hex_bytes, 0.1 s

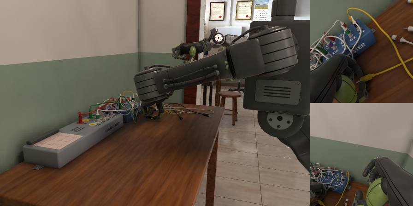R 117 93 1258, -50 76 -42, -86 -39 33, 22, tips 16 21 107, 17 72 108, 6 43 75, -10 40 66, -22 39 60. L -9 335 1084, 3 100 8, 93 0 -37, 1, tips 18 -35 106, 20 -56 108, 6 -45 62, -10 -43 56, -22 -42 50. Base. Camera 333, 0 23 97, 100 -1 0

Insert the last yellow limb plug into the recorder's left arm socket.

800800800800800800C598008008008008008008008008008008008008008008007868507E7800800800FF4800800800800800800800800800800800800800800800800800800
